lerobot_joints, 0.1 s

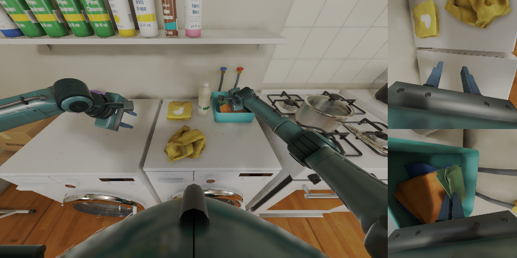R joints 62 19 -54 51 30 -46 -68, 760 -214 934, 77 1 -64, 63 18 75, 4. L joints 87 68 -87 122 66 -64 -46, 490 243 1029, 54 -16 -82, -79 22 -57, 40. Torso joints 428. Base. Head 0 45. Camera 111 0 1358, 71 0 -71, 0 -100 0
{"right_j1.pos": 61.9, "right_j2.pos": 19.4, "right_j3.pos": -54.2, "right_j4.pos": 51.1, "right_j5.pos": 30.0, "right_j6.pos": -46.1, "right_j7.pos": -68.5, "right_grip.pos": 4, "left_j1.pos": 87.0, "left_j2.pos": 67.7, "left_j3.pos": -87.0, "left_j4.pos": 122.2, "left_j5.pos": 66.3, "left_j6.pos": -64.4, "left_j7.pos": -46.1, "left_grip.pos": 36, "t1.pos": 427.8, "forward.pos": 0.0, "left.pos": 0.0, "turn_left.pos": 0.0, "pan.pos": 0.0, "tilt.pos": 44.9}

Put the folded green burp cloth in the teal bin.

{"right_j1.pos": 61.6, "right_j2.pos": 19.7, "right_j3.pos": -54.0, "right_j4.pos": 51.7, "right_j5.pos": 30.8, "right_j6.pos": -47.7, "right_j7.pos": -68.4, "right_grip.pos": 0, "left_j1.pos": 87.0, "left_j2.pos": 67.7, "left_j3.pos": -87.0, "left_j4.pos": 122.2, "left_j5.pos": 66.2, "left_j6.pos": -64.4, "left_j7.pos": -46.1, "left_grip.pos": 36, "t1.pos": 427.8, "forward.pos": -0.1, "left.pos": 0.2, "turn_left.pos": 0.0, "pan.pos": 0.0, "tilt.pos": 44.9}
